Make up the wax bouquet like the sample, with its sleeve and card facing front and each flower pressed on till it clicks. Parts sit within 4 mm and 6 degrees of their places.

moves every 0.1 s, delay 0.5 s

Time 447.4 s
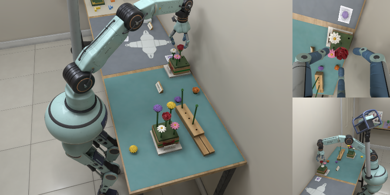C546 R552716575503600501600497498069t500457646i537521647m463521647e482645522

Rt500505500i496498500m504498500
R500501500t500505500i496498500m504498500
Rt500505500i496498500m504497500
Rt500505500i496497500m504497500
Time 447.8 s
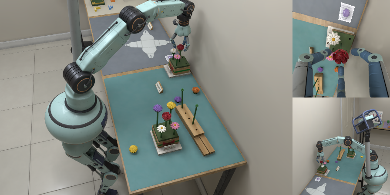C546 R553722575500600500600500498057t500464647i532518647m468519647e484649523

Rt500505500i496497500m504497500
Rt500505500i496497500m504498500
Rt500502499i497498499m503499499
Rt500506497i492495496m508495496
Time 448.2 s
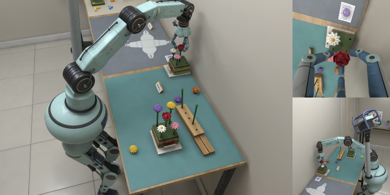C546 R553723575500600500600500498046t500470647i527516647m472516647e485649523

Rt500510496i486492494m513492494
Rt500511496i486492494m514492494
hold
R500499500
R500495500500500501500
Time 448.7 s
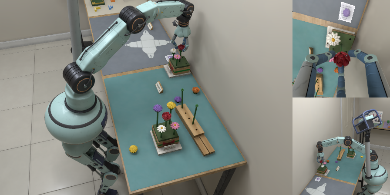C546 R553723575500600500600500498040t500474647i525514647m475514647e485649523

R500492500
R500495500
R499498500
hold
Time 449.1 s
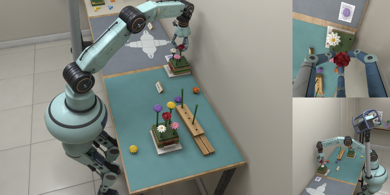C546 R553723575500600500600500498038t500475646i524514646m476513646e485649523

hold
R500502501501500501500
R500503501501500502500
R500505500
